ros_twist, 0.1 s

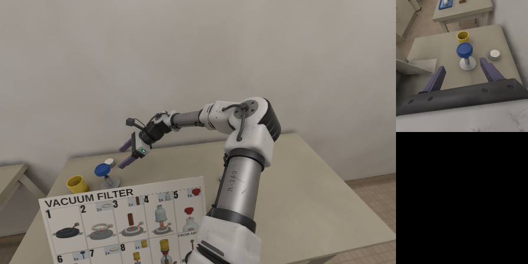R 766 200 166, -11 81 -57, 99 13 0, 81. Base. Camera 255 -14 666, 77 -13 -62, -17 -99 0

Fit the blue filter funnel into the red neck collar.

twist: {linear: {x: 0.002, y: 0.149, z: -0.042}, angular: {x: 0.00, y: 0.00, z: 0.00}}
gripper: {position: 0.081}
cmd_vel: {linear: {x: 0.000, y: 0.000}, angular: {z: 0.00}}
